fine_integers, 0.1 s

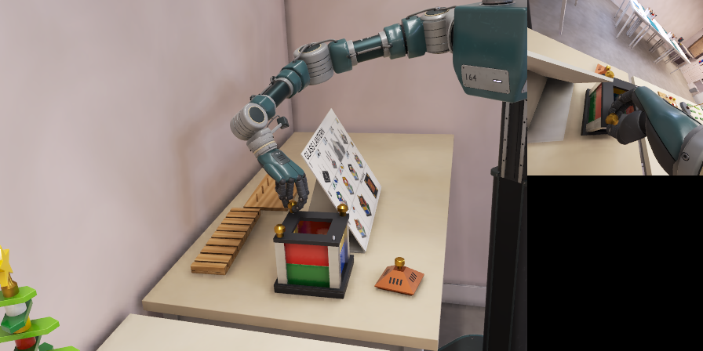R 579 -141 162, 0 -1 -100, -28 96 -1, 17, tips 14 31 124, 24 64 125, 6 62 125, -10 41 57, -22 41 52. Base. Camera 1222 891 714, -45 -81 -36, -85 51 -9
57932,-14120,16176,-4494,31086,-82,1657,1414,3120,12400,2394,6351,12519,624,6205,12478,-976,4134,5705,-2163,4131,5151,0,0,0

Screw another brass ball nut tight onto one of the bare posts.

57836,-14260,16217,2826,31287,88,169,1843,5329,11613,2205,5294,12153,585,5176,12055,-977,4232,5612,-2112,4082,5183,-4,0,0
